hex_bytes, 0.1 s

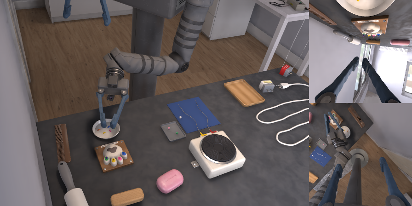R -181 425 869, 0 100 0, -98 0 20, 124. L -83 640 609, -1 27 -96, 100 0 -1, 11. Camera 773, 6 67 74, 100 -9 0

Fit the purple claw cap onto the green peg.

done
